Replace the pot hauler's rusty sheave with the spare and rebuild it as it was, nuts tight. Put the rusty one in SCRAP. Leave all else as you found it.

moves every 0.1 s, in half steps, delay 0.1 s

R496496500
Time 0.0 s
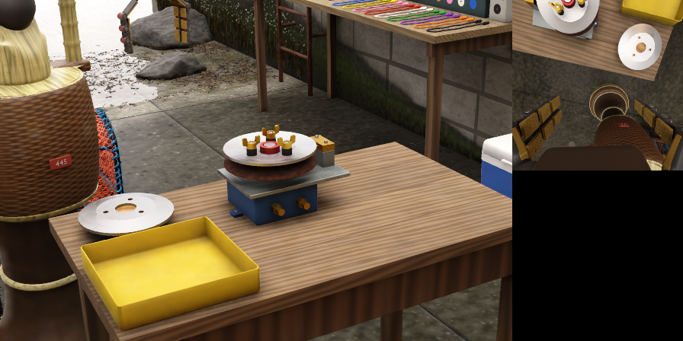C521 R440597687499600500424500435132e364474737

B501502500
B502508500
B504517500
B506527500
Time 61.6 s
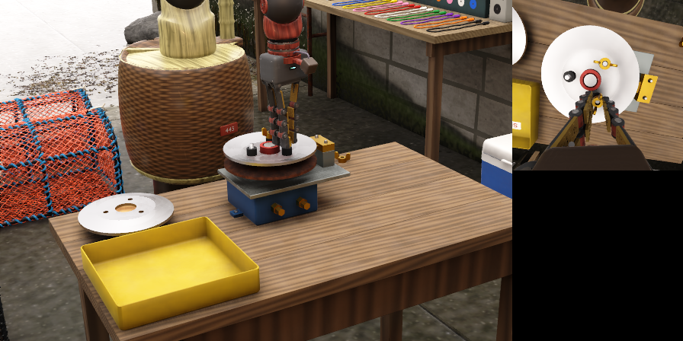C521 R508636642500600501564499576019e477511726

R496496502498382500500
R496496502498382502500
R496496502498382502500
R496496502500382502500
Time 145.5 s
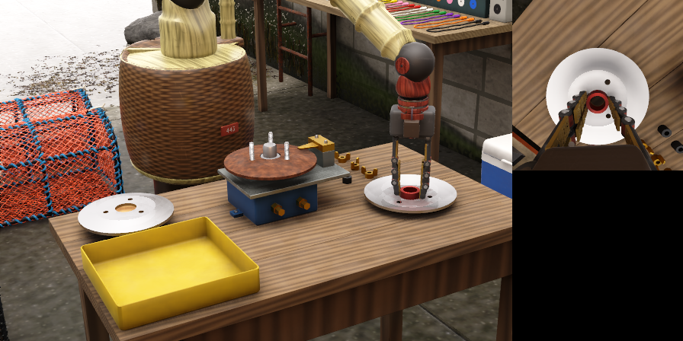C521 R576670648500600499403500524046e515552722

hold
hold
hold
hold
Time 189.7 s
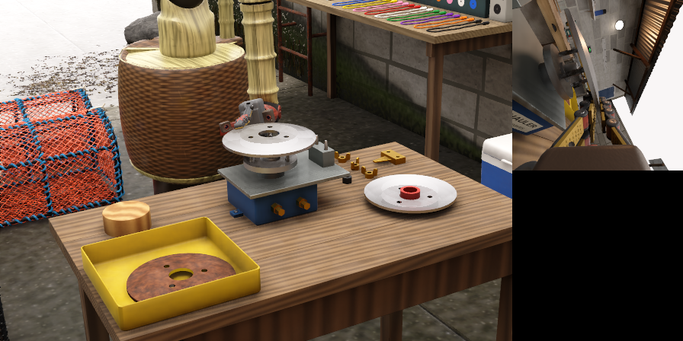C521 R485640665479483404482404521006e489548746

hold
hold
hold
R500502500
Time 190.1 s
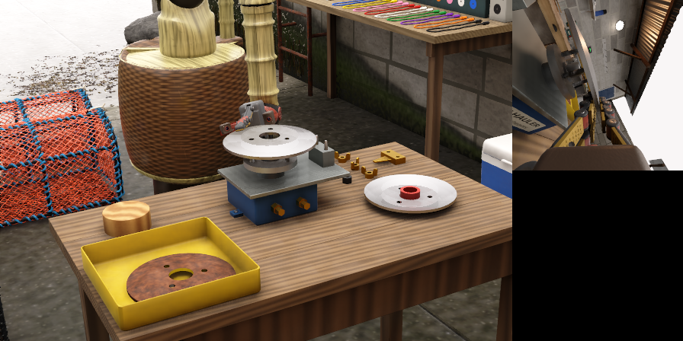C521 R485640665479483404482404521006e489548746

R500514500
R498524502
R498526502
R498522502
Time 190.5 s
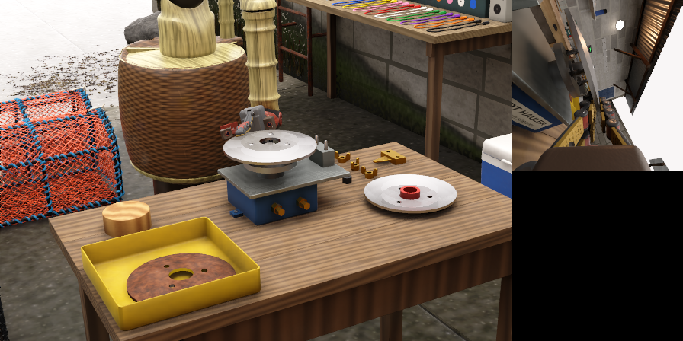C521 R485645665479482404482404521006e490554744

R498520500
R500514500496500496500
R500512502504500502512
R500502502
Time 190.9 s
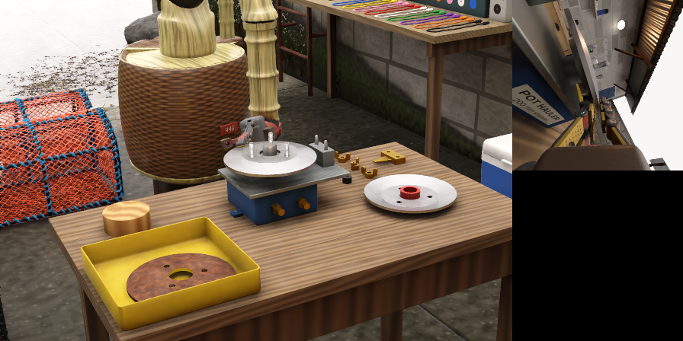C521 R485651665479484404483403520006e491557743

hold
hold
hold
hold
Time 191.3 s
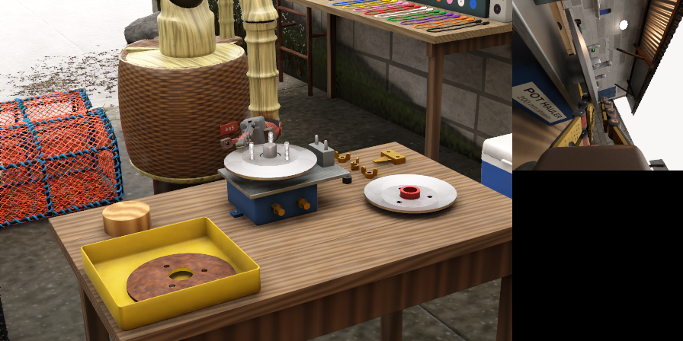C521 R485651665479484404483403520017e491558743

hold
hold
R502502514
R506504533
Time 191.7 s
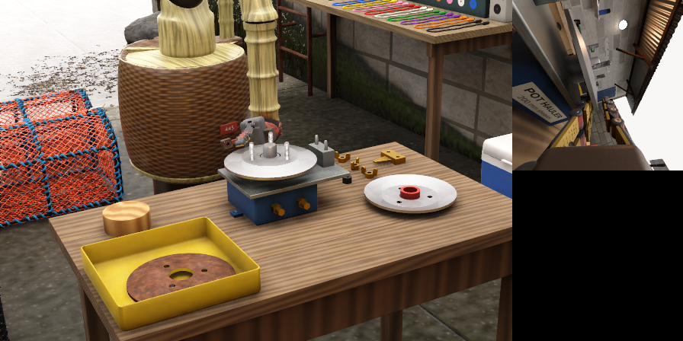C521 R485651665479484404483404520018e492558743

R506508549
R508508555e521512531
R508506555
R508504549500498500500e526506523
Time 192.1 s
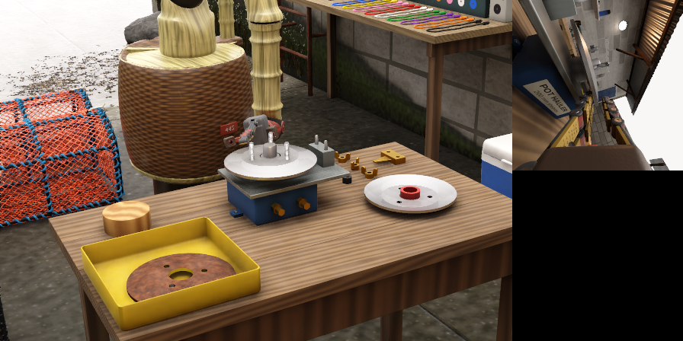C521 R487653675480484403483403520019e496560750

R512498538504494498500
R517494526508488497500
R526486521519480494500
R536480522529470493540
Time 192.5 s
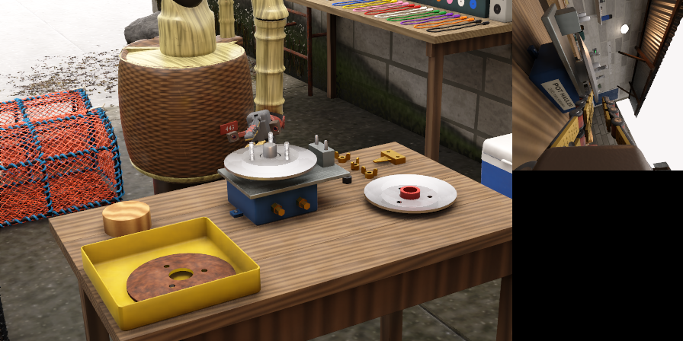C521 R491653682486488402481403514019e498553754

R548474524537460492540
R558476525543452495540
R570474526546448499540
R577474529548448503540
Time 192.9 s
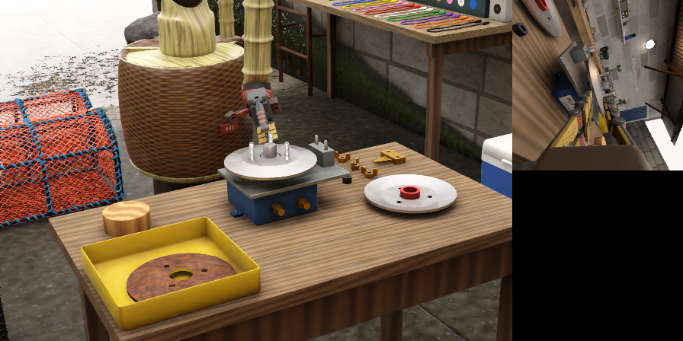C521 R502648687515516403477405480027e487529758

R587476530551450508540
R595478533553452514540
R605480534556458522536
R613482535557464529500
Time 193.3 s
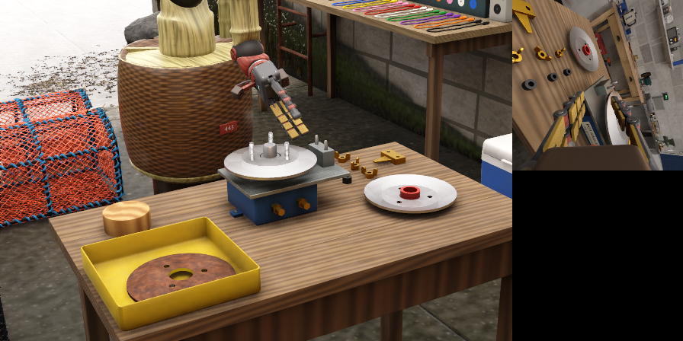C521 R521644694543551425496419442062e477504765

R621486536557472533500
R619492536552480534500
R590496526539488527500
R555498516524494517500
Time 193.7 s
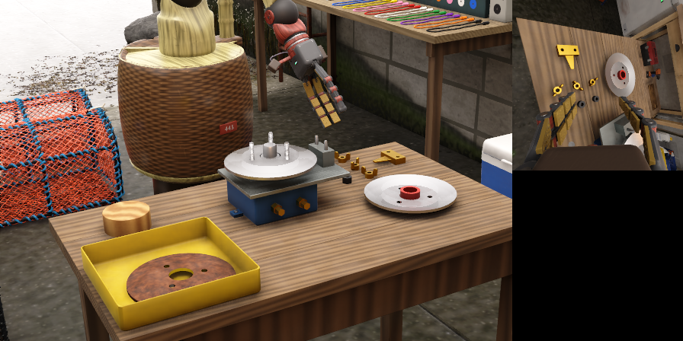C521 R546643701537583459524448418084e483495768

R533500512513496510500
R529498511509496509500
R523498509507498507500
R517502506505498507500
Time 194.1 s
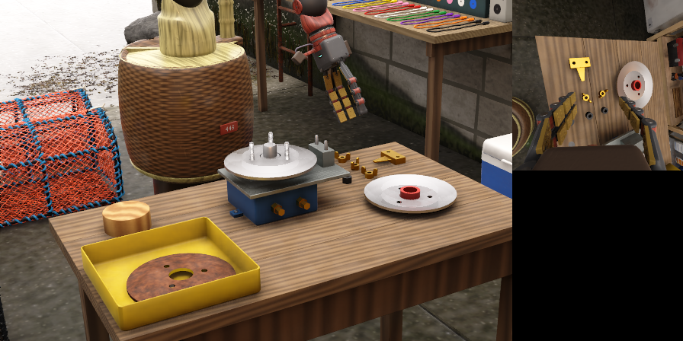C521 R553644703532590469530460414084e492491762

hold
hold
hold
hold
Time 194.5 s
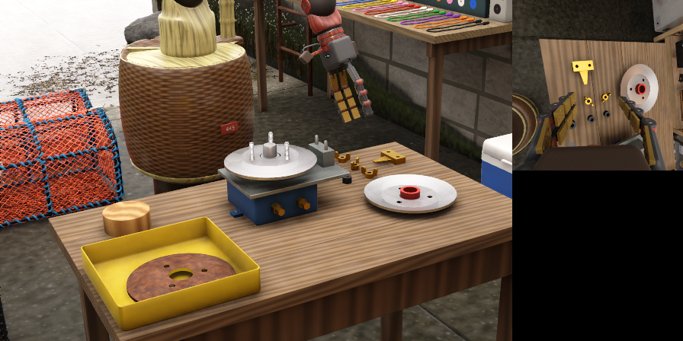C521 R555644703530591471531462413084e494490760

hold
hold
hold
hold
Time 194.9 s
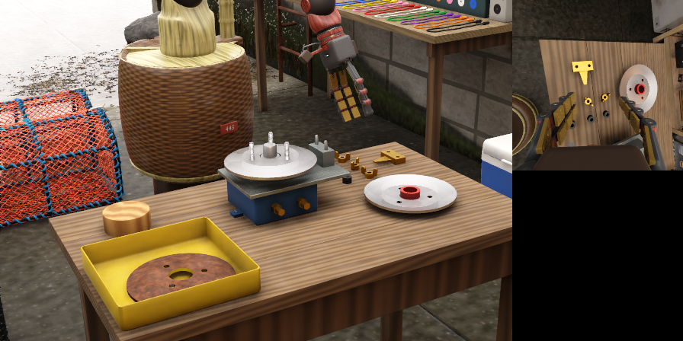C521 R555644703531591471531462413084e494490760

R494498499
hold
hold
hold
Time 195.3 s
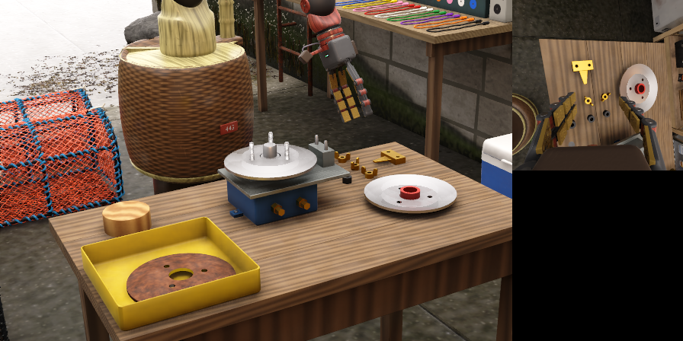C521 R554644703530591471531462413084e495490760

hold
R500500502502500500500
R506504503504498502500
R510504501504498502500
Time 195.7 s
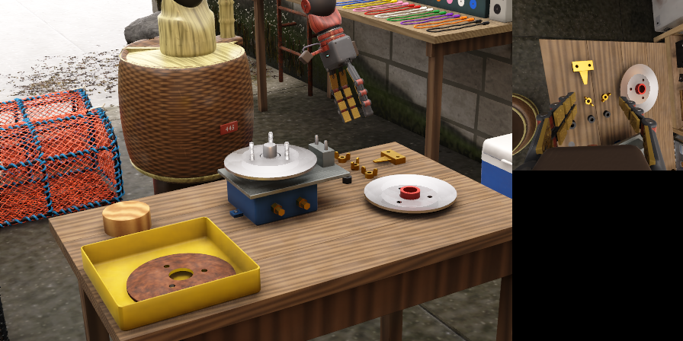C521 R555645703530591472532463413084e495490759

R510506503506498505500
R521518508509498511500
R539532512514498520500
R555544516519498524500
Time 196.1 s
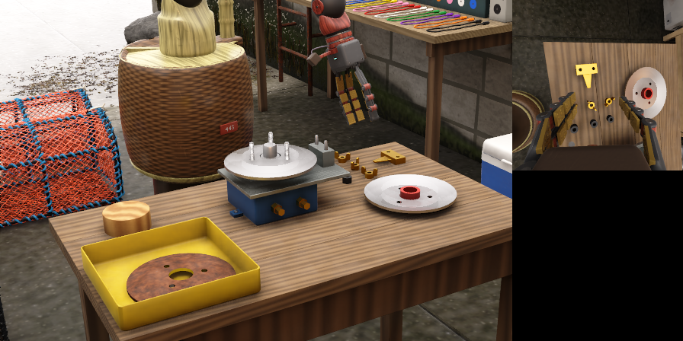C521 R560649705523595479536472411084e502494757

R560546519523496525500
R556542518522496523500
R550538518520496522500
R539528514516498516500
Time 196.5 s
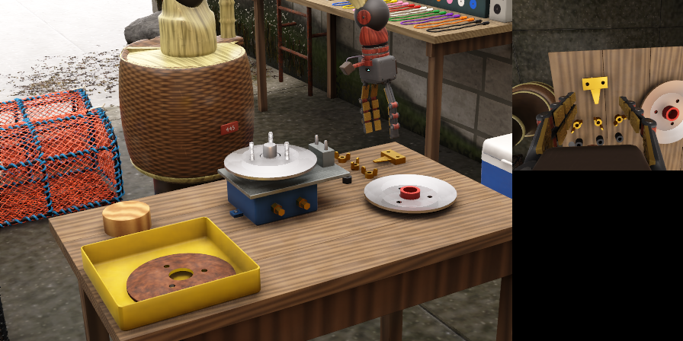C521 R573659708505600495541493409084e516507752

R525518511511498509500
R509506505
R502500502502500500500
R498496500500500500500
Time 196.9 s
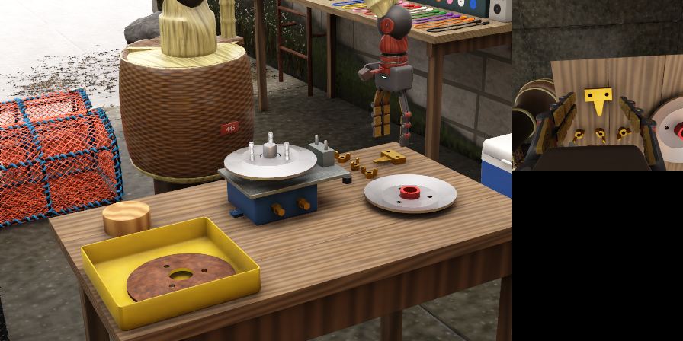C521 R577662710500600500542500409084e520512751

hold
hold
hold
hold
R498508500500500500494
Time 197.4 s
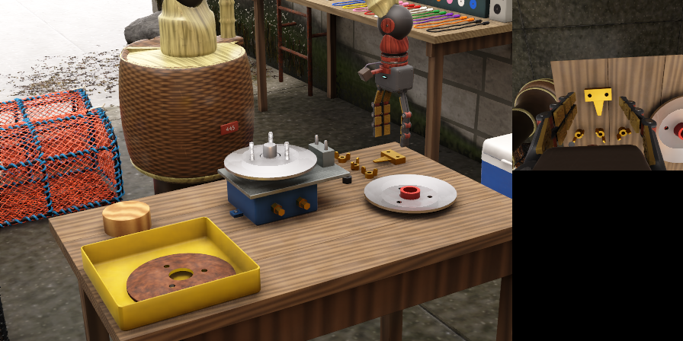C521 R577662710500600500542500409084e520513751

R500522500500498500500
R500538500
R502540500
R500536500
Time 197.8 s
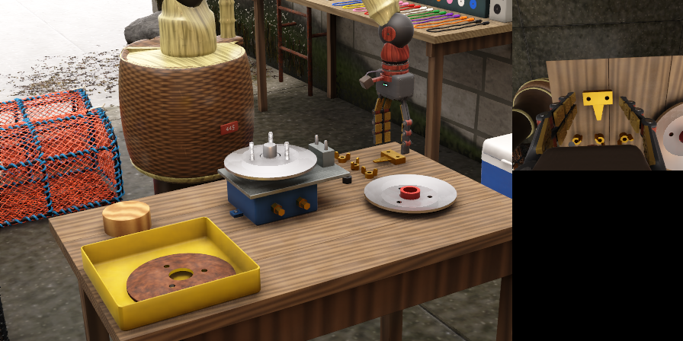C521 R577670709500600500543500410083e523518749

R498526500
R496512500
hold
hold
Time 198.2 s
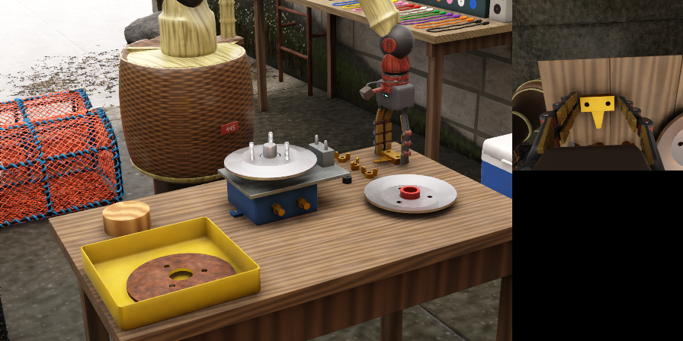C521 R577674709500600500543500410078e525520748

R498496502500498498460
R498496502500498498460
R498496500500500500460
hold
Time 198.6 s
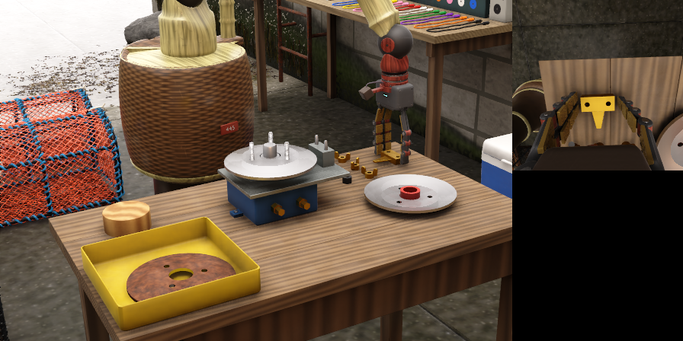C521 R577674709500600500544500410072e525520748

R498496500500500500460
R498496500500500500460
R496496500498500500490
R496496502498500498490
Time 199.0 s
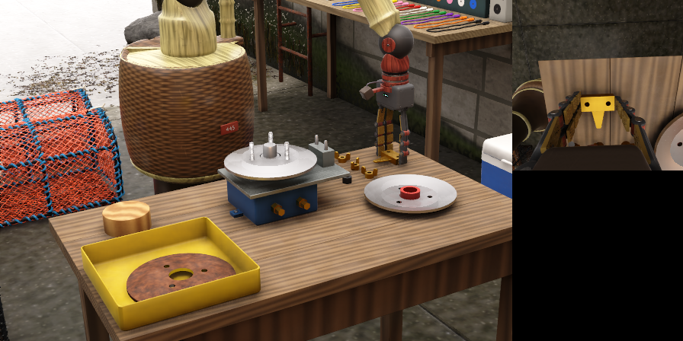C521 R577674709500600500544500410064e525520748

R498496502500500498490
hold
hold
hold
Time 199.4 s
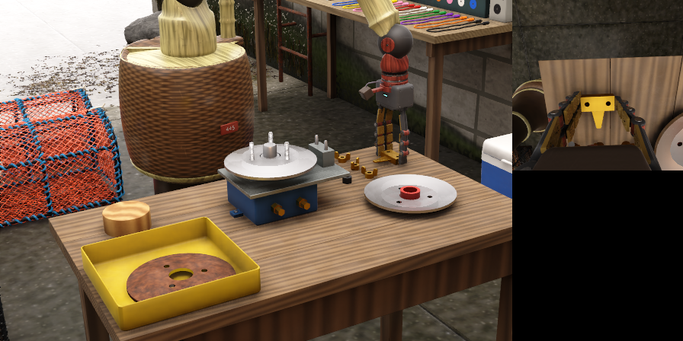C521 R577674709500600500544500410064e525520748

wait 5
R498478500
R498460500
R498450500
R496454502
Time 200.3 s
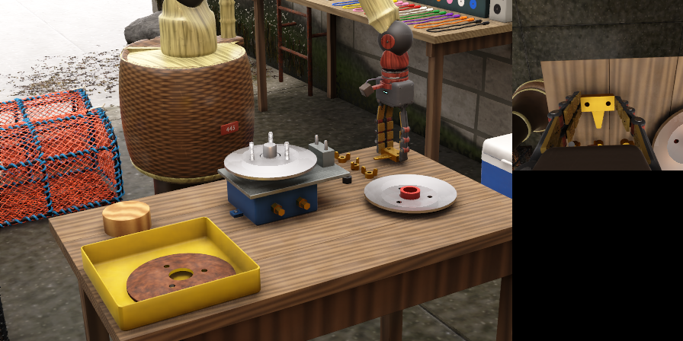C521 R578669709501600500544499410064e522516750

R498470502
hold
R498496500
hold
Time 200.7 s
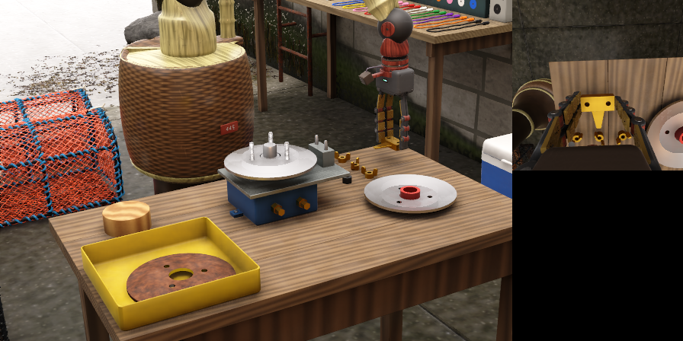C521 R578665710501600500544500410064e521514750

R496492500
R496478502
R496456502
R498424500
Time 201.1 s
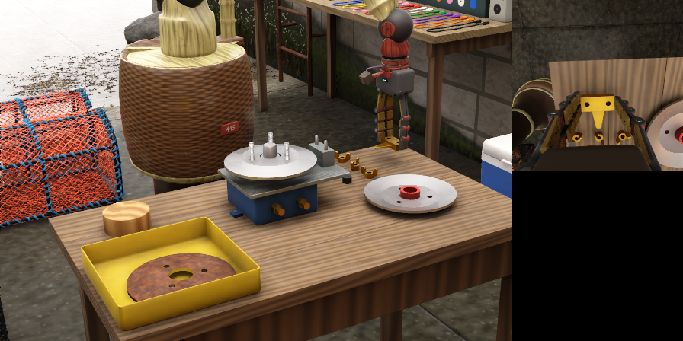C521 R578663709501600500544499410064e520512751

R496400500
R491384495
R481384488500502502500
R469402472
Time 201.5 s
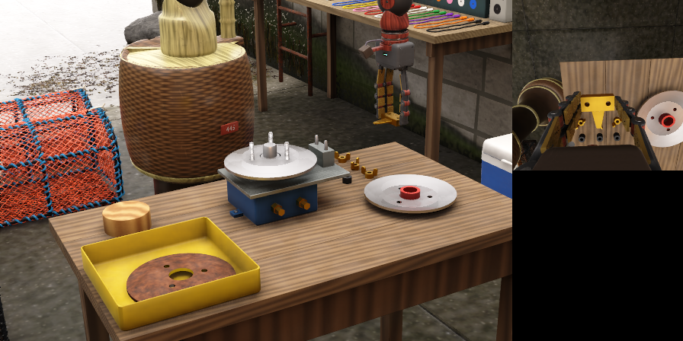C521 R577642709501600500544499410064e511500757

R453428456
R433456434
R417474416
R404488407500502500500
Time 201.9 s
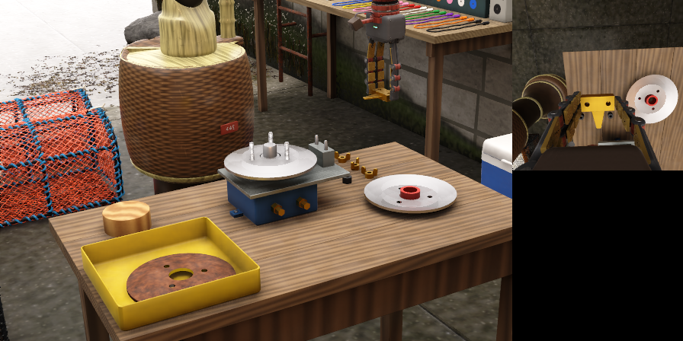C521 R566630698500600500543500410064e502495753

R398492402
R396494402
R398496404
R405498411498502502500
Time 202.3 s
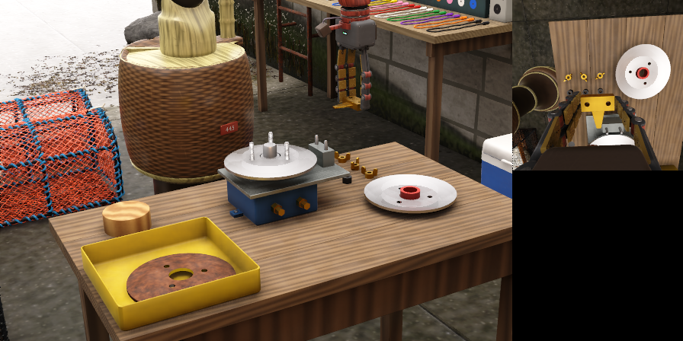C521 R545629678501600501542500409064e492495743

R418500422
R440508443
R462520463
R481532486
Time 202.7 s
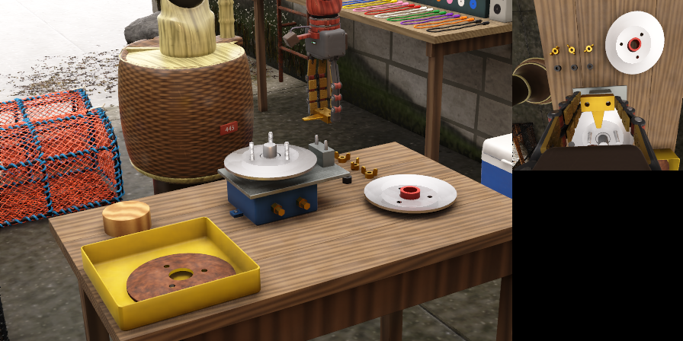C521 R530631663501600500541500409064e486498736

R496534498
R502528502
R500520502
R498514502
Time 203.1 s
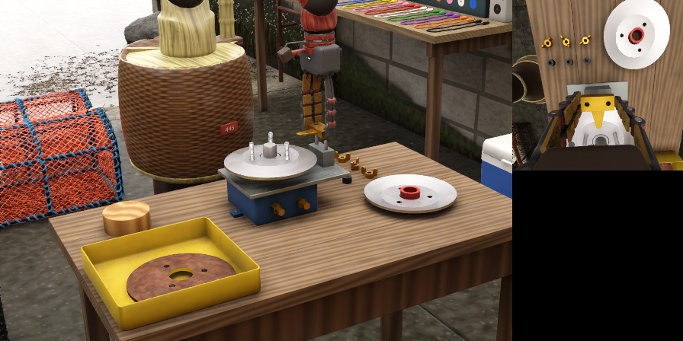C521 R529638661500600500541500409064e488502733

R498510504
R500504502
hold
hold
